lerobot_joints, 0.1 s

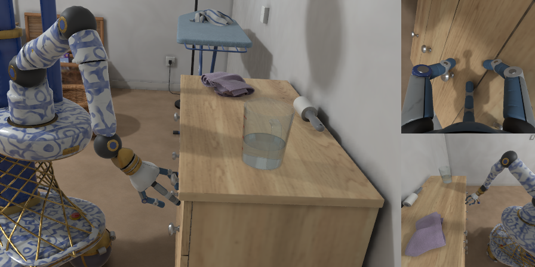R joints -4 50 -5 109 102 40 -137, 588 142 117, 39 57 -72, 57 46 68, 60, tips 0 -35 147, 30 24 147, -32 23 148. Torso joints 324. Camera 1304 -570 781, -60 69 -41, 73 68 7
{"j1.pos": -4.2, "j2.pos": 50.5, "j3.pos": -5.5, "j4.pos": 109.3, "j5.pos": 102.5, "j6.pos": 39.5, "j7.pos": -137.2, "grip.pos": 42, "thumb_x.pos": 0.0, "thumb_y.pos": -35.2, "thumb_z.pos": 146.9, "index_x.pos": 30.2, "index_y.pos": 24.1, "index_z.pos": 147.4, "middle_x.pos": -32.5, "middle_y.pos": 22.6, "middle_z.pos": 148.0, "t1.pos": 323.7}

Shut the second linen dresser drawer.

{"j1.pos": -2.6, "j2.pos": 44.1, "j3.pos": -7.7, "j4.pos": 116.1, "j5.pos": 97.9, "j6.pos": 40.3, "j7.pos": -136.5, "grip.pos": 56, "thumb_x.pos": 0.0, "thumb_y.pos": -38.6, "thumb_z.pos": 146.9, "index_x.pos": 35.7, "index_y.pos": 26.7, "index_z.pos": 147.2, "middle_x.pos": -43.9, "middle_y.pos": 37.3, "middle_z.pos": 147.3, "t1.pos": 323.8}
